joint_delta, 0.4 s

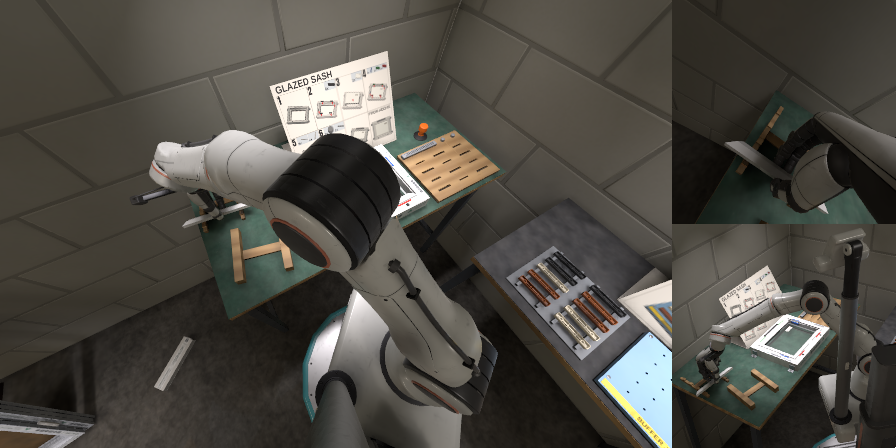R joints -75 34 88 -35 43 37, 269 656 52, -13 -11 -99, 73 66 -17, 18, tips 21 48 176, 33 87 178, 9 86 178, -14 58 83, -30 58 75. Torso joints 470. Base. Camera 3 181 698, 46 15 -87, 32 -95 0

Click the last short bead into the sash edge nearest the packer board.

R573416547640513212485t501514496i499492498m500492497r499502496l500501498 B500500500
